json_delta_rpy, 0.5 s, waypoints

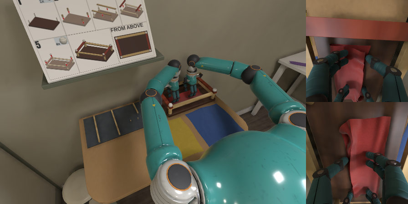R 627 -167 44, 0 -2 -100, -100 -6 0, 42, tips 0 -30 146, 12 29 146, -12 29 146. L 619 -40 46, 1 -1 -100, 100 5 1, 42, tips 0 30 145, 12 -29 146, -12 -29 146. Base. Camera -29 322 719, 68 -24 -69, -36 -93 -3

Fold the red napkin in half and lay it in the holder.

{"right": {"position": {"x": -11.1, "y": -0.5, "z": 3.6}, "thumb": {"thumb_x": 0.0, "thumb_y": 0.4, "thumb_z": -0.1}, "index": {"index_x": 0.0, "index_y": 0.1, "index_z": -0.1}, "middle": {"middle_x": 0.0, "middle_y": 0.1, "middle_z": -0.1}}, "left": {"position": {"x": -10.8, "y": -1.2, "z": 3.6}, "thumb": {"thumb_x": 0.0, "thumb_y": 0.1, "thumb_z": 0.0}, "index": {"index_x": 0.0, "index_y": -0.1, "index_z": -0.1}, "middle": {"middle_x": 0.0, "middle_y": -0.1, "middle_z": -0.1}}, "base": {"forward": -0.1, "left": 0.0, "turn_left": 0.0}}
